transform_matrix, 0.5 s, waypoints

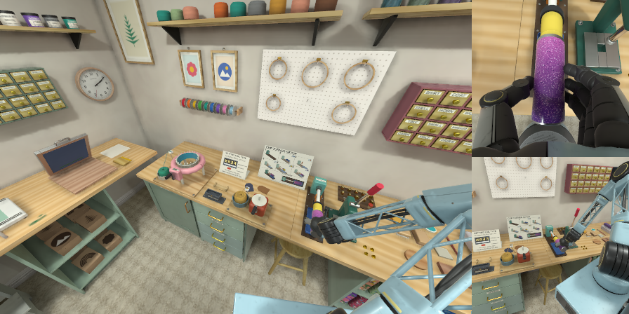R 580 -197 116, 58 -20 -79, -33 -94 -1, 53, tips 0 -41 175, 30 32 178, 0 36 178, -30 30 178. Base. Camera 27 213 968, 80 9 -59, 12 -99 0
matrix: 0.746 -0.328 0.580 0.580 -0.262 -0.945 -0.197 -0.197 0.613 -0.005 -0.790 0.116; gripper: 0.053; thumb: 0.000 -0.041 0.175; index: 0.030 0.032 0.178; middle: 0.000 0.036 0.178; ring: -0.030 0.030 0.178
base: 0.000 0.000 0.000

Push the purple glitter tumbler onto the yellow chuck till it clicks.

matrix: 0.743 -0.326 0.584 0.580 -0.261 -0.945 -0.195 -0.197 0.616 -0.008 -0.788 0.111; gripper: 0.039; thumb: 0.000 -0.011 0.166; index: 0.030 0.015 0.174; middle: 0.000 0.020 0.174; ring: -0.030 0.015 0.173
